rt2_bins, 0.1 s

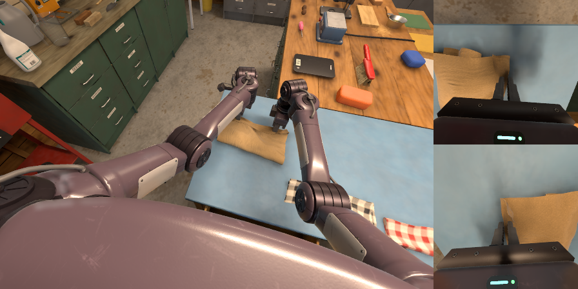R 625 -105 903, 0 0 -100, -100 9 0, 8. L 648 61 903, 0 0 -100, 100 -9 0, 7. Base. Camera 123 18 1517, 50 14 -86, 27 -96 0

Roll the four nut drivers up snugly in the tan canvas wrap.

0 131 128 128 128 128 128 234 131 128 128 128 129 128 235 128 128 128
